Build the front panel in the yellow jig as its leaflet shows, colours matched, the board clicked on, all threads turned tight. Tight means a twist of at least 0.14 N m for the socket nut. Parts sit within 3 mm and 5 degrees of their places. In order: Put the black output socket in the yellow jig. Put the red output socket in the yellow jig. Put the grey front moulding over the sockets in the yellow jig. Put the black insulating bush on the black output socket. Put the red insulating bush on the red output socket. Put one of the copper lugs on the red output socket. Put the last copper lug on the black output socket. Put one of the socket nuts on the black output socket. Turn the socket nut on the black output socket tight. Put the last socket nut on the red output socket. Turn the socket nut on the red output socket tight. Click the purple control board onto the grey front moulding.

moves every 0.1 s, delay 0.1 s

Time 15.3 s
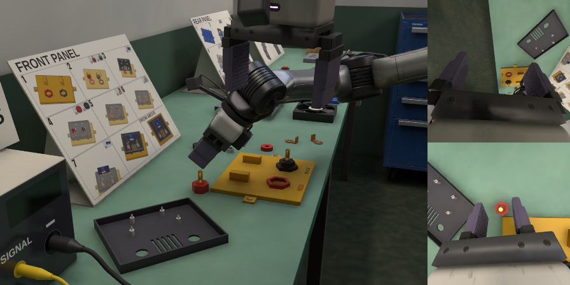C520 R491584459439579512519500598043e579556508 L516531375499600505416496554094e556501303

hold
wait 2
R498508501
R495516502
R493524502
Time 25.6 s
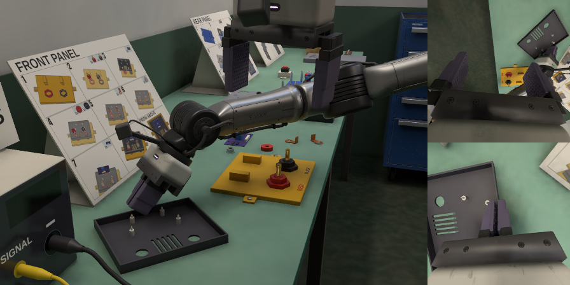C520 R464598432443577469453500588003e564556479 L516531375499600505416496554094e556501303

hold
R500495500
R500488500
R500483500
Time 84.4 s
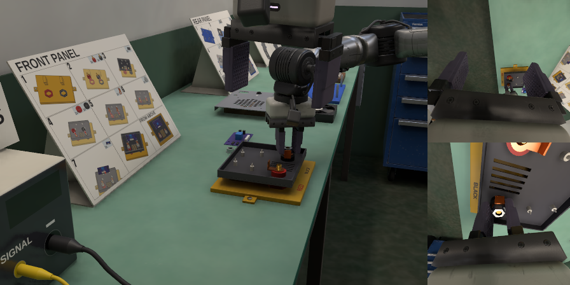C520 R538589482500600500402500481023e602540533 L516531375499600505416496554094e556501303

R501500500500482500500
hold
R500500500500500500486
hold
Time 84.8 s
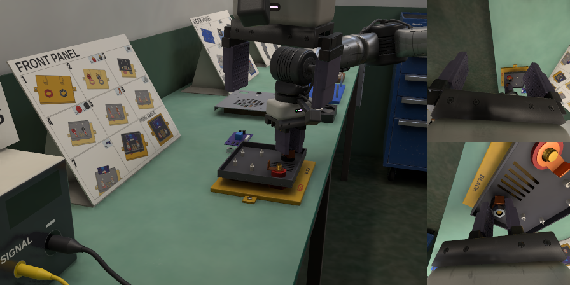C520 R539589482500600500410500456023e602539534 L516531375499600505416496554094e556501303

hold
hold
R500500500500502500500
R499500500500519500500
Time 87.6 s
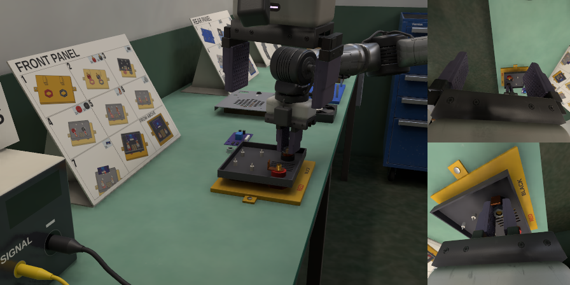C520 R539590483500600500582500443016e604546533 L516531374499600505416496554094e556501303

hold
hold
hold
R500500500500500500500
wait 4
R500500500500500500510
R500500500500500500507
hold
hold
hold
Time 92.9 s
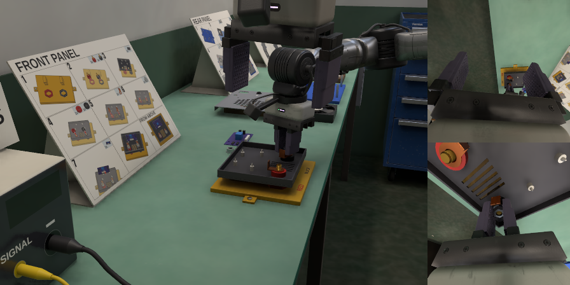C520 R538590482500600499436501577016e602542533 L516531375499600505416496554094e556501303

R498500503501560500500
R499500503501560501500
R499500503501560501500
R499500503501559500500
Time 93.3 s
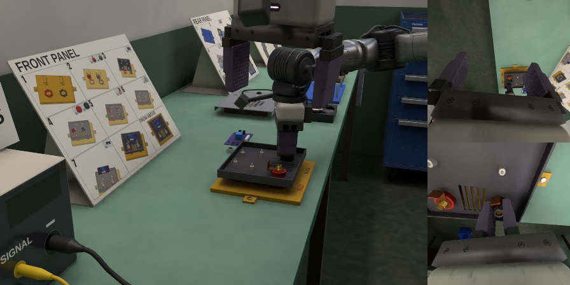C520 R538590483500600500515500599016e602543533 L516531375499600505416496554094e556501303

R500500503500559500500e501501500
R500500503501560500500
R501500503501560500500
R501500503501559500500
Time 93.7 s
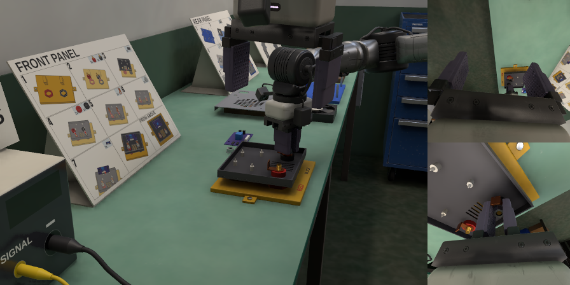C520 R538590483500600500583500555016e603544533 L516531375499600505416496554094e556501303

R502500502501559501500
R502500502501560500500
R502500502500560500500
R501500502500549500500e501501500
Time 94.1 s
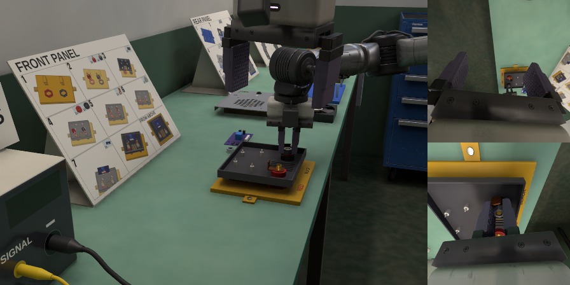C520 R539590483500600500597500475016e604546533 L516531374499600505416496554094e556501303

R501500502501527500500
hold
R500500502
hold
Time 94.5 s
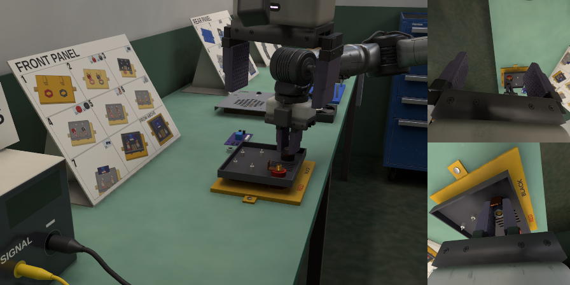C520 R539590483500600500583500444016e604546533 L516531374499600505416496554094e556501303

R500500501500500500500
hold
hold
hold
R500500500500500500500
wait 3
R500500500500500500510
R500500500500500500507
hold
hold
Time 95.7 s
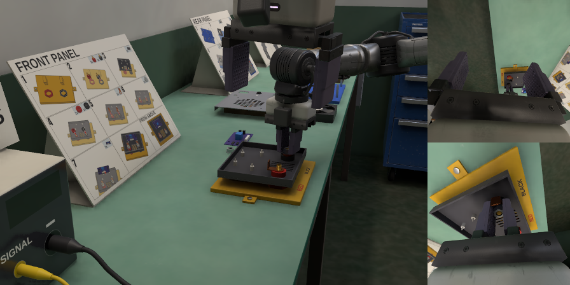C520 R539590483500600500582500443016e604547533 L516531375499600505416496554094e556501303

hold
hold
R500500501500496500500
R499500502501476500500
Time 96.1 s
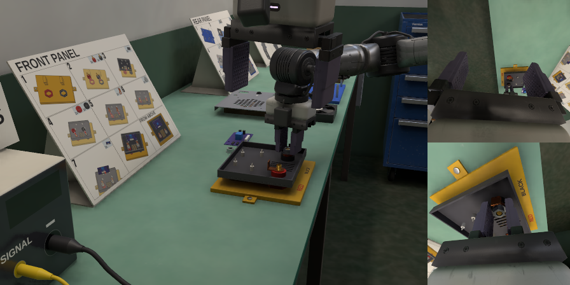C520 R539590483500600500583500444023e604547533 L516531375499600505416496554094e556501303

R499500502501455500500
R498500501500443500500
R498500500500441500500
R498500500500441500500
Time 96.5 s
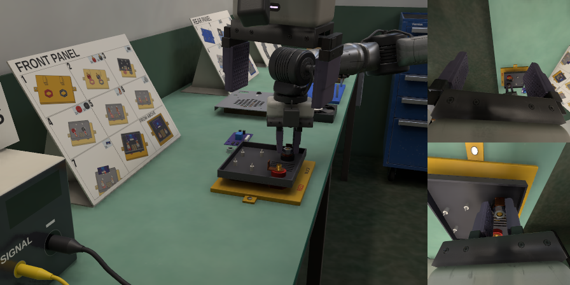C520 R538590484500600500600500502023e604546533 L516531375499600505416496554094e556501303

R498500499500441500500
R498500499500440500500
R498500498500440500500e498493501
R499500498500441500500
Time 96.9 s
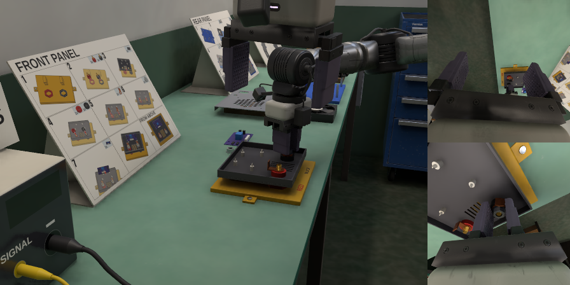C520 R538590484500600500565500576023e603545533 L516531375499600505416496554094e556501303

R499499499500441500500
R500500498500441500500
R500500498499440500500
R501500497499440500500
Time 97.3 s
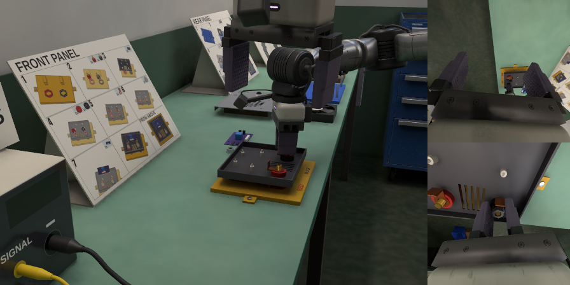C520 R537590483500600500487500599023e602543533 L516531375499600505416496554094e556501303

R501500498500441500500
R502500499500441500500
R502500499500441500500
R502500499500441500500e500495501
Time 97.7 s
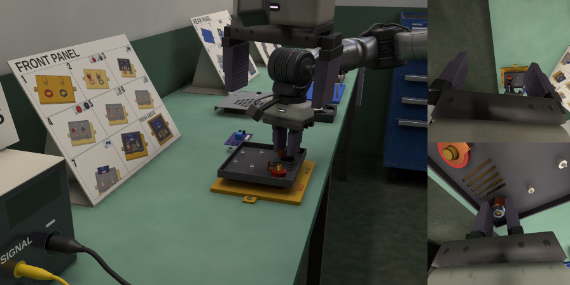C520 R538590482500600499418500557023e602542533 L516531375499600505416496554094e556501303

R502500499500440500500
R502500500500440500500
R502500500500445500500
R501500500500464500500
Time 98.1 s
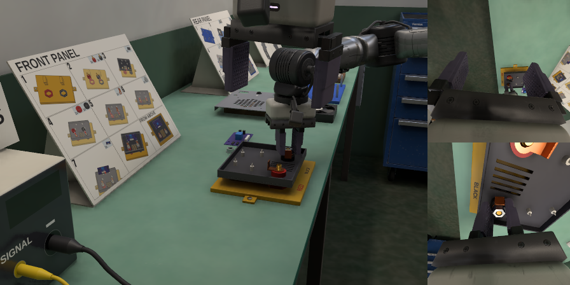C520 R539590482500600500403500477023e602540533 L516531375499600505416496554094e556501303

R500500500500485500500
hold
R500500500500500500486
hold
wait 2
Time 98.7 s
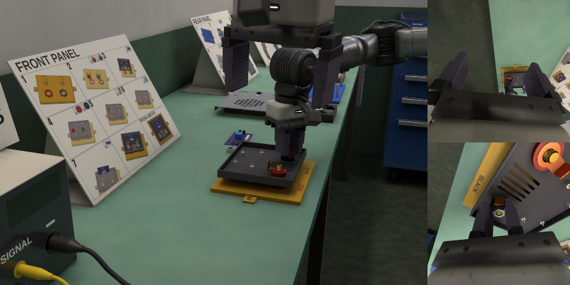C520 R539590482500600500410500456023e602540533 L516531375499600505416496554094e556501303

hold
hold
R500500500500504500500
R499500500500524500500
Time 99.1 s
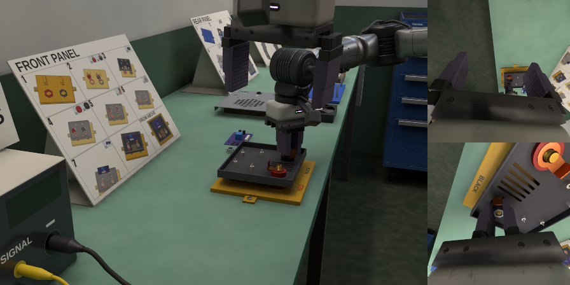C520 R539590482500600500410500456016e602540533 L516531375499600505416496554094e556501302

R498500500500545500500e499499500
R498500500500556500500
R498500501500559501500
R498500501500560501500
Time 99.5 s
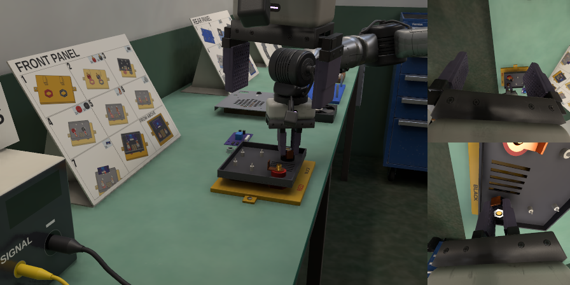C520 R538590482501600500400501506016e602540533 L516532375499600505416496554094e556501303

R498500501500560500500
R498500502500559500500
R498500502500559500500
R498500503501559501500
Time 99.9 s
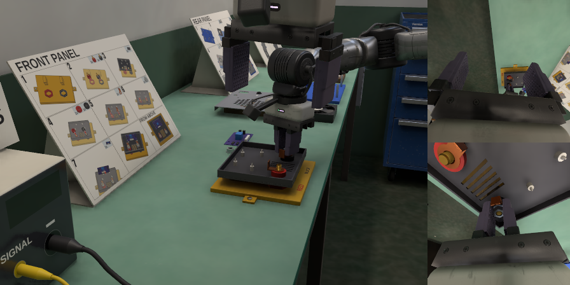C520 R538590482500600499438501578016e602542533 L516531375499600505416496554094e556501303

R498500503501559500500e501502500
R499500503501560500500
R499500503501560500500
R500500503501559501500
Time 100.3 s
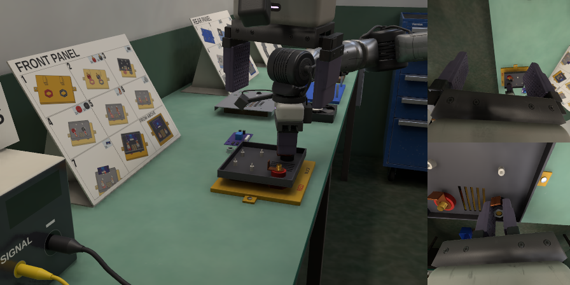C520 R538590483500600499517501599016e602543533 L516531375499600505416496554094e556501303

R500500504501559501500
R501500503501560500500e502501501
R501500503500560500500
R501500503500559500500
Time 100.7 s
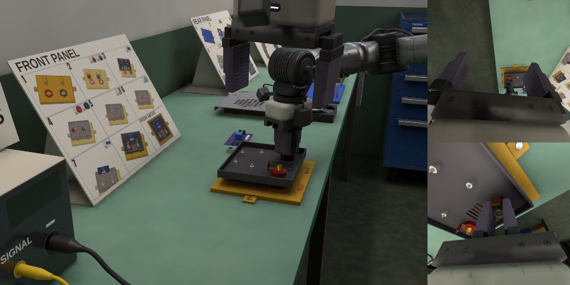C520 R538590483500600500584500553016e603545533 L516532374499600505416496554094e556501302

R502500502501560500500
R502500502501560500500
R502500501501556500500
R501500502500536500500
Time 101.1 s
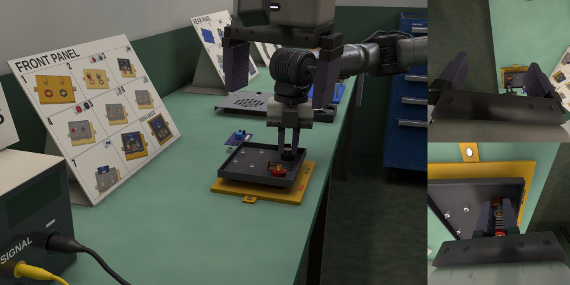C520 R539590483500600500596500473016e604546533 L516531374499600505416496554094e556501302

R500500502501515499500
R500500502
R500500502501500500500
R500500502500499500510
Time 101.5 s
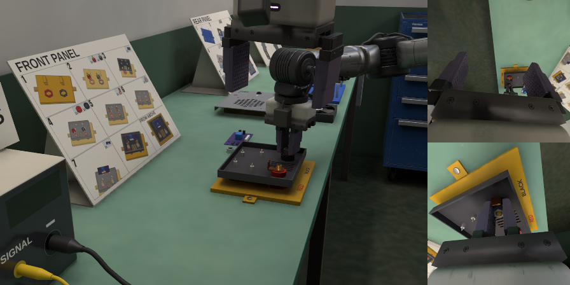C520 R539590483500600500582500443016e604547533 L516531374499600505416496554094e556501303

R500500502500499500507
hold
hold
hold
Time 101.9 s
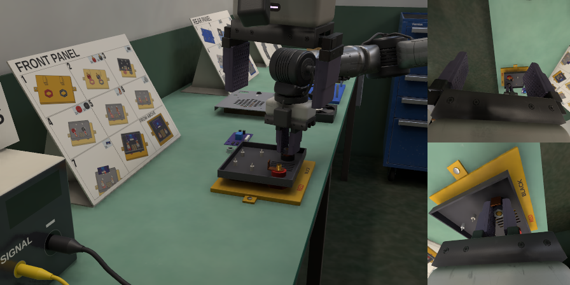C520 R539590483500600500583499444016e604547533 L516531374499600505416496554094e556501303

hold
R500500500501496500500
R500500500500477500500e499494501
R499500500500455500500
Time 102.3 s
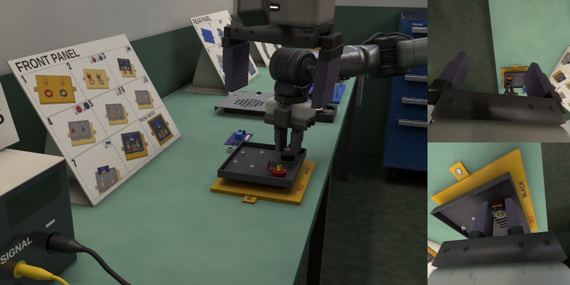C520 R539590484500600500584500445023e604547533 L516531375499600505416496554094e556501303

R498499501500443500500
R498500500500441500500
R498500499500441500500
R498500499500441500500
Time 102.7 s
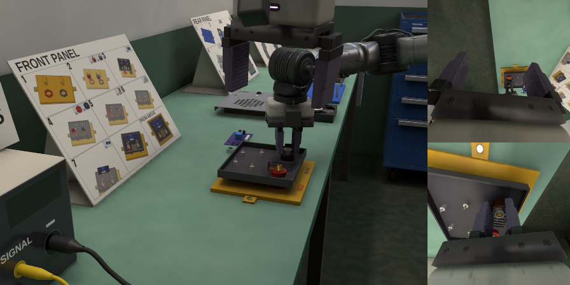C520 R538590484500600500599500513023e603545533 L516531375499600505416496554094e556501303

R498500499500440500500
R498500499500440500500
R499500498500441500500
R499499498499441500500e498493501
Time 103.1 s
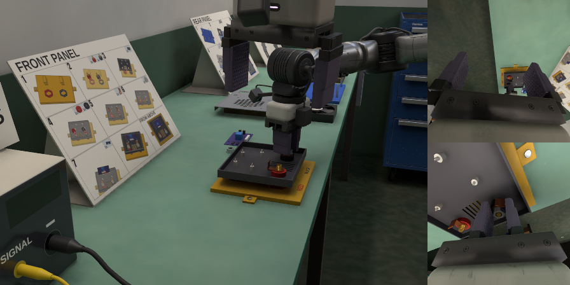C520 R537590484500600500556500583023e603544533 L516531375499600505416496554094e556501303

R500500498499441500500
R500500498500441500500
R501500498500441500500
R501500498500440500500
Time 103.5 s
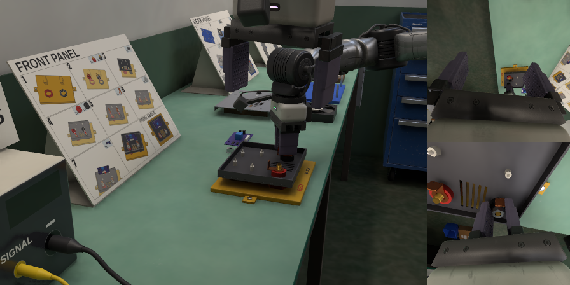C520 R537590483500600500477500597023e602542533 L516531375499600505416496554094e556501303

R502500499500440500500
R502500499500440500500
R502499499500441500500
R502499499500441500500e500495501
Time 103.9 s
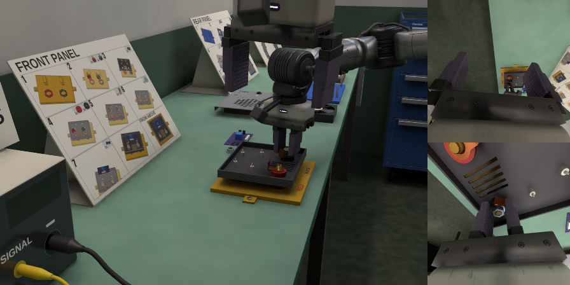C520 R538590482500600500412500547023e602541533 L516531375499600505416496554094e556501303

R502500500500441500500
R502500500500445500500
R501500500500464500500
R500500500500485500500
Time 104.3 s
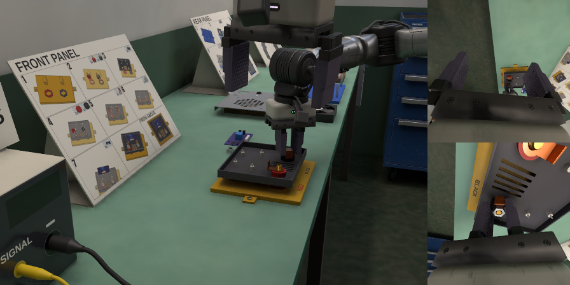C520 R539590482500600500405500469023e602540533 L516531375499600505416496554094e556501303

hold
R500500500500500500486
hold
hold
hold
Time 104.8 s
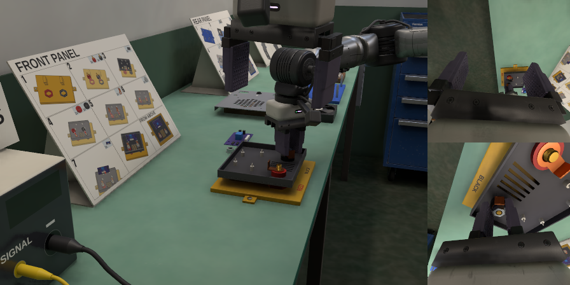C520 R539590482500600500410500456023e602540534 L516531375499600505416496554094e556501303

hold
hold
R500500500500504500500
R499500500500523500500
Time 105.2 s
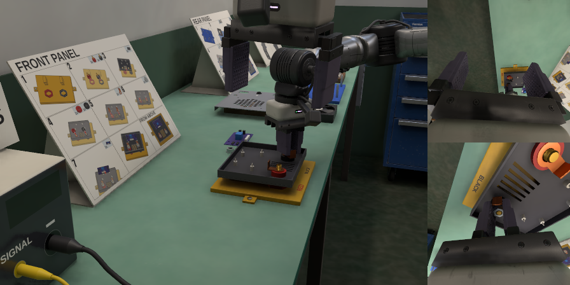C520 R539590482500600500410500456016e602540534 L516531375499600505416496554094e556501303

R498500500500545500500
R498500500500557500500e499502499
R498500500500559500500
R498500501500559500500
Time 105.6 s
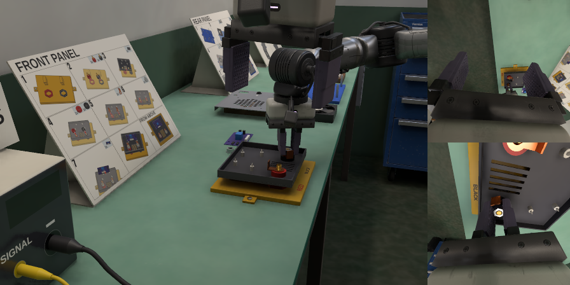C520 R538590482501600500400501507016e602541533 L516531375499600505416496554094e556501303

R498500501500559501500
R498500502500560501500e501502500
R498500502500560501500
R498500503500559500500
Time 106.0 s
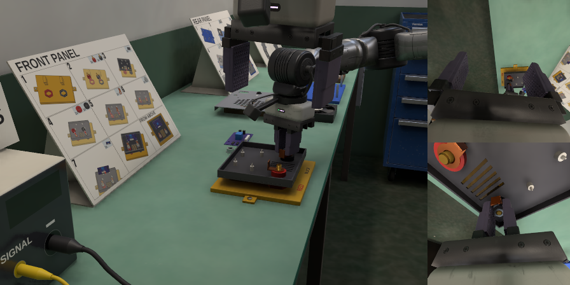C520 R538590482500600500438501578016e602542533 L516531375499600505416496554094e556501303

R498500503501559500500
R498500503501560500500
R499500503501560501500e502501501
R499500503501559501500
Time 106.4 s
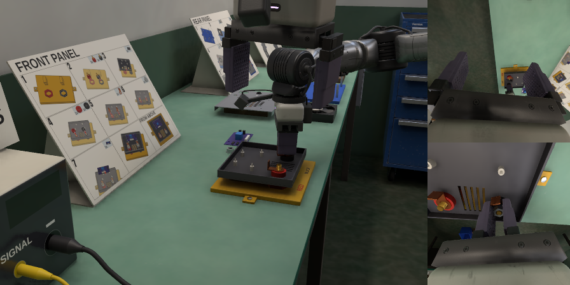C520 R538590483501600499517500599016e602544533 L516531374499600505416496554094e556501302

R500500504501559501500
R500500503500560500500
R501500503500560500500
R501500503501559500500
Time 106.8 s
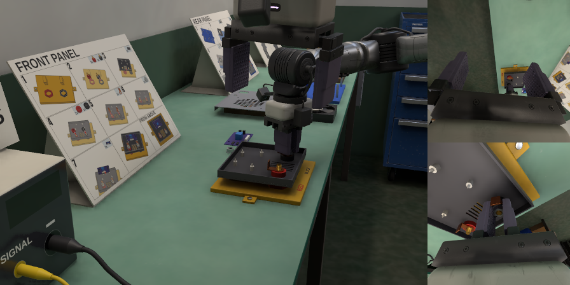C520 R538590483500600499584500554016e603545533 L516531374499600505416496554094e556501302

R501500502501559500500e501501500
R502500502501560500500
R502500502501556500500
R501500502501536500500
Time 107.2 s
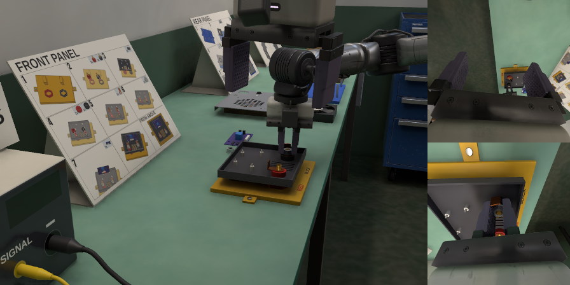C520 R539590483500600500596500473016e604546533 L516531374499600505416496554094e556501302

R500500502501515500500
R500500502
hold
R500500501500500500500
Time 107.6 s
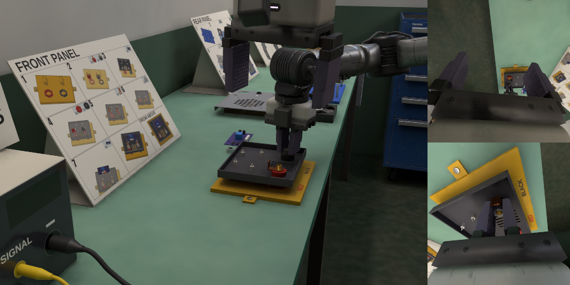C520 R539590483500600500582500443016e604547533 L516531374499600505416496554094e556501303

hold
hold
hold
R500500500500500500500
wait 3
R500500500500500500510
R500500500500500500507
hold
hold
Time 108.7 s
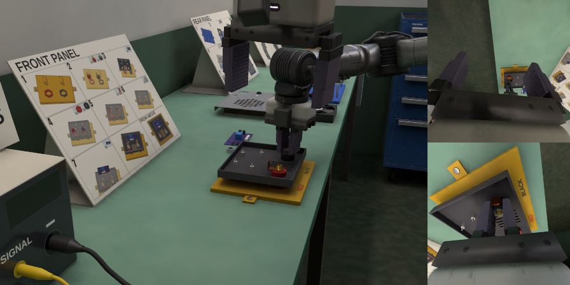C520 R539590483500600500582500443017e604547533 L516531375499600505416496554094e556501303

hold
R500500501500485500500
R499500502501462500500
R498500502501446500500
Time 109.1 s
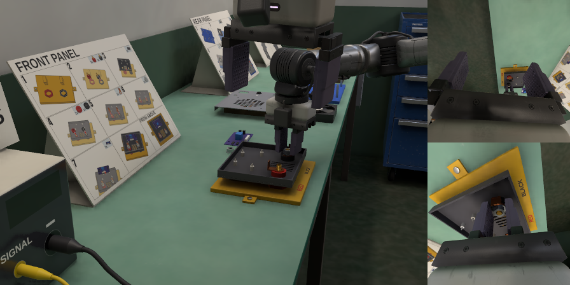C520 R539590483500600500586500449023e604547533 L516531375499600505416496554094e556501303

R498500501500441500500
R498500500500441500500
R498500500500441500500
R498500499500441500500
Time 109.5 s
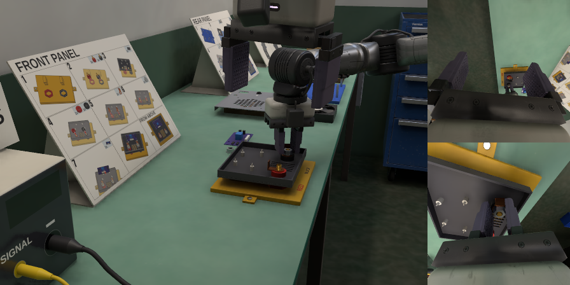C520 R538590484500600500597500525023e603545533 L516531375499600505416496554094e556501303

R498500498500440500500e497494500
R499500498500441500500
R499500499500441500500
R500500498500441500500
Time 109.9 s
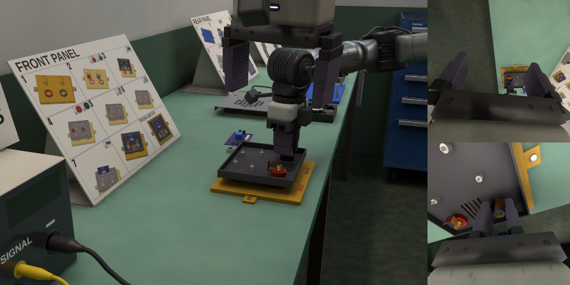C520 R537590483500600500546500589023e602543533 L516531375499600505416496554094e556501302

R500500498500440500500
R500500498500440500500
R501500498500441500500
R501500498500441500500
